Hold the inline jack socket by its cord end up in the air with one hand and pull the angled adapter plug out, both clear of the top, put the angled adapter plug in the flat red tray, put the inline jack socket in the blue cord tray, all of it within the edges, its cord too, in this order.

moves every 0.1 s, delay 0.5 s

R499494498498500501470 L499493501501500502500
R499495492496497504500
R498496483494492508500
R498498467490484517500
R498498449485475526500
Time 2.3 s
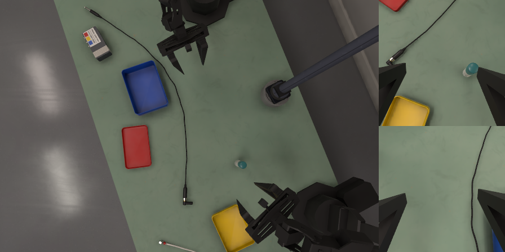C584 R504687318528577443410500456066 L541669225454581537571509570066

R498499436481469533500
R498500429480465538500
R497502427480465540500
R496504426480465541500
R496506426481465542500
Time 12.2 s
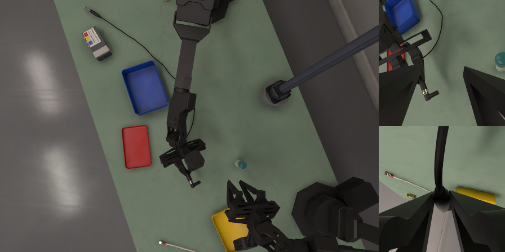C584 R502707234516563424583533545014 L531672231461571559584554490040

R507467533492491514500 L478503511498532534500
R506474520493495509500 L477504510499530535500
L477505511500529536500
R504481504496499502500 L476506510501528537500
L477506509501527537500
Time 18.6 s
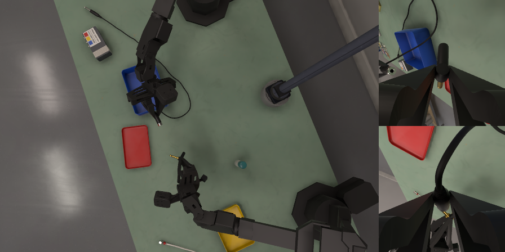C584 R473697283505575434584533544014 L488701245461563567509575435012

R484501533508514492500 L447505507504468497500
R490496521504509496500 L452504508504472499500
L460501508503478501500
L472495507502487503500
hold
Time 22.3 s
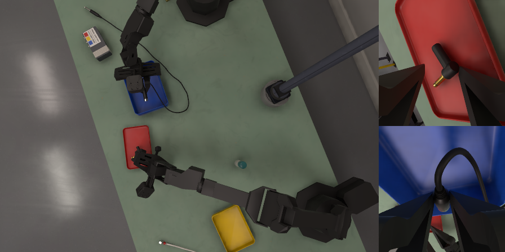C584 R462719304507588453599500514014 L455723249435570529565571474032

R502503496499500500513 L546428486
L540438489
L531449492
L520463496
hold
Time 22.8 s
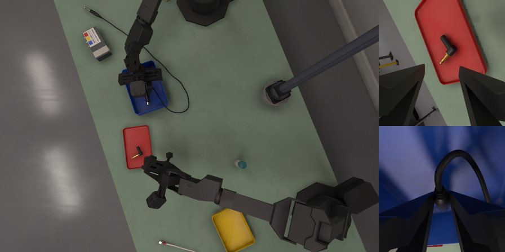C584 R462727303507588453599499514014 L469704243434570529565572474032

hold
L502479501
R501495497
R500488498498500501500
R499478498
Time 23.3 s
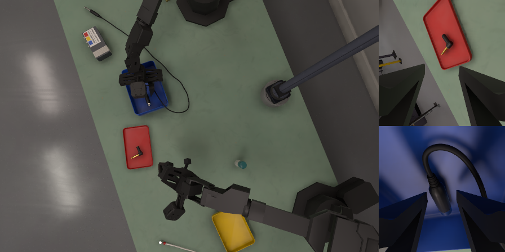C584 R462728303507588453599499513027 L480693240434569529564572475032

R497460498497500502500
R495442500496499503505
R493433510495495504500
R493435526494491503500
R496450545495486502500
R500469559496482501500
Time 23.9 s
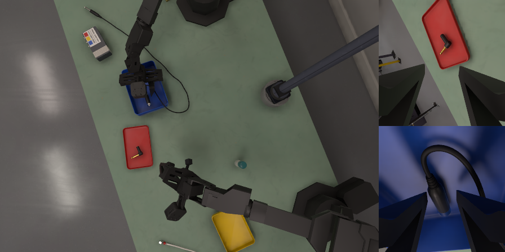C584 R462727304508588454599498513027 L480693240434569529564572474032

R505491567497479499500
R508507568497479498500
R508519565497480498500
R508526559497482498500
R507524547497486499500
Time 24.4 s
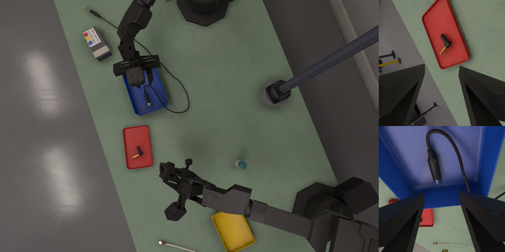C584 R462709313513587452596500526032 L481693240434569529564572474032

R505519535498490499500
R503512521499494499500
hold
R501501504
hold
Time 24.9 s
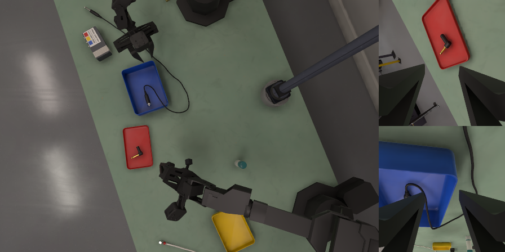C584 R465715339529586457584499555032 L481693240434569529564572474032

R500500501
R503506497
R505513494500500500500
R508519491
R510521489
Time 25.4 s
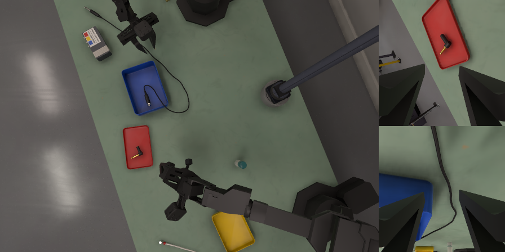C584 R466720346533585458580499560032 L481693240434569529564572474032

R509520491
R507518493
R504516495
R503514495
R503509496
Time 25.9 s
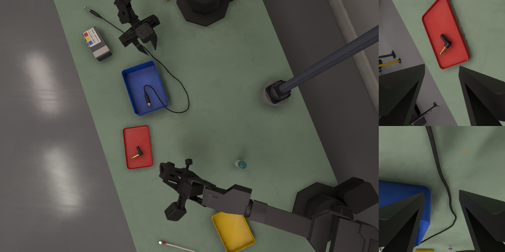C584 R467724345533585459580498560032 L481693240434569529564572474032

hold
R503506497500499500467
hold
hold
hold
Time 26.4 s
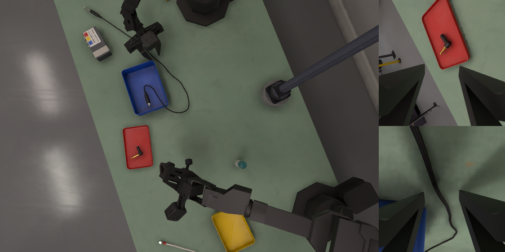C584 R469731343533585459580499560033 L481693240434569529564572474032

R496496497499501502508 L498485501501500503500
hold
hold
hold
hold
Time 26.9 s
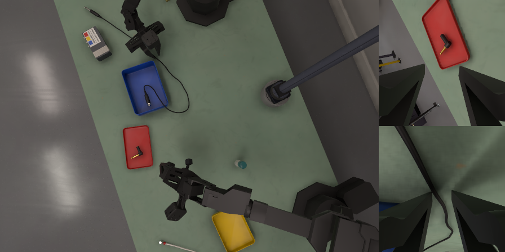C584 R471731344536584459579496561009 L481693240434569529564572474032

R498497498500499501493
R499498498500499501479
hold
hold
hold
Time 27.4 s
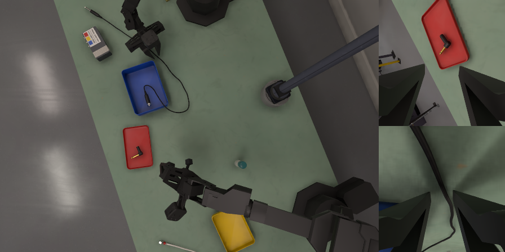C584 R470731344534584458580497560021 L481693240434569529565572474032

hold
hold
R496492497499501502500
R495485498499502502500
R494472500498504502500
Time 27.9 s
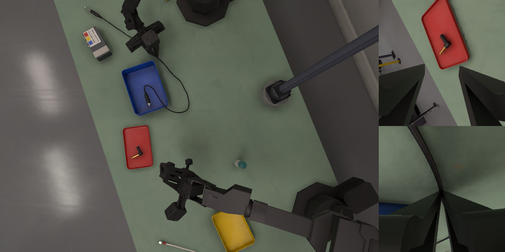C584 R471731344535584459579496561002 L481693240434569529565572474032

R492458501498506503500
R489443503497509503500
R486432504497511504500
R485423504497512504500
R485419504497512505500
R485418505497512505500
R485418506497513505500
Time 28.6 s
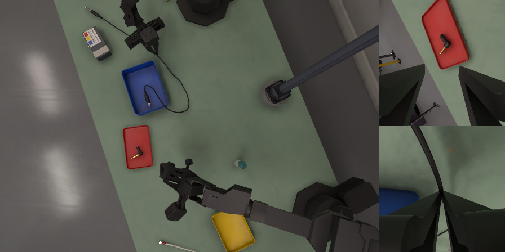C584 R470722345533584457583496556002 L481693240434569529565572474032

R484417505497514505500
R485417504497514505500
R485418502497514505500
R486419500497514505500
R487420499497514505500
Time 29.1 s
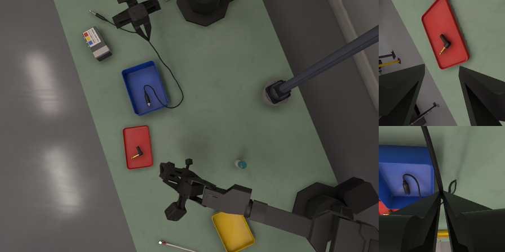C584 R466694347523584451591498541002 L481693240434569529565572474032

R488421498497515505500
R488422497496515505500
R488423496496515505500
R489425493496515505500
R490428489497515504500
